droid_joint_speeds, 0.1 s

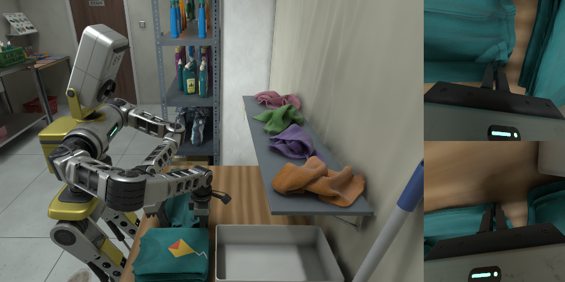R joints 100 41 -117 101 -85 66 57, 446 -180 846, 0 5 -100, -1 -100 -5, 7. L joints 77 -18 -95 88 -118 91 98, 314 -177 848, 27 -4 -96, -14 -99 0, 7. Torso joints 373. Base. Camera 497 -945 1559, -2 89 -45, 100 2 -1

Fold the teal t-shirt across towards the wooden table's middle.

[0.09, -0.07, 0.06, 0.06, 0.06, 0.10, 0.11, 0.93, 0.08, 0.14, 0.09, 0.27, 0.06, 0.11, 0.08, 0.93, 0.001, 0.000, 0.000, 0.00]
